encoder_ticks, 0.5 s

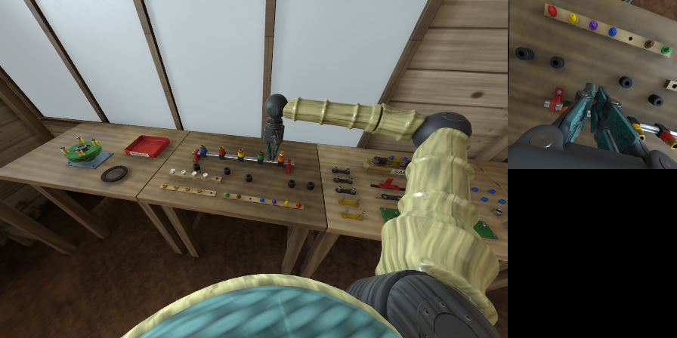R joints 100 64 81 111 94 88 -100, 683 -348 160, 0 1 -100, 54 84 1, 7. Torso joints 668. Head -22 43. Camera 127 -33 671, 67 -28 -69, -38 -93 0
3185,2778,2968,3314,3121,3046,906,7,668,1794,2540

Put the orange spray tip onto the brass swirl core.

3177,2787,2967,3188,3114,3050,772,7,666,1795,2540
